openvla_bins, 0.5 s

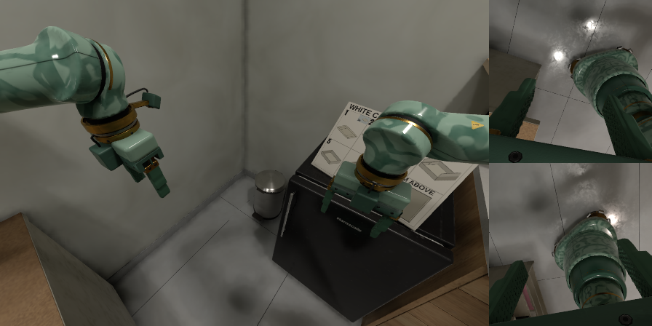R 224 118 407, 0 76 65, 81 38 -45, 91. L -187 39 376, 7 73 68, 84 33 -43, 69. Base. Head 6 40. Camera 624, 0 -76 -65

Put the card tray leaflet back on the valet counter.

128 128 128 128 128 128 211 128 128 128 128 128 128 159 175 125 107 128 128
